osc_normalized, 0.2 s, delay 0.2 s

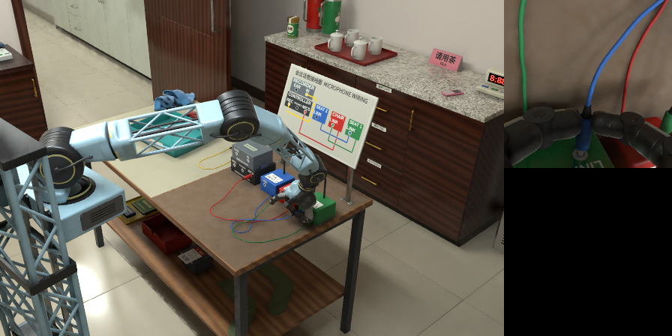R 843 -222 37, 13 35 -93, 6 93 36, 6, tips 0 -18 157, 30 95 176, 0 12 160, -30 98 175. Base. Camera -569 -1304 1280, 63 59 -51, 68 -73 0

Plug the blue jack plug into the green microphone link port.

[0.038, -0.002, -0.001, 0.000, 0.011, 0.042, 1.00, 0.000, 0.000, 0.000, 0.000, 0.000, 0.000, 0.000, 0.000, 0.000, 0.000, 0.000, 0.000, 0.000, 0.000, 0.000]
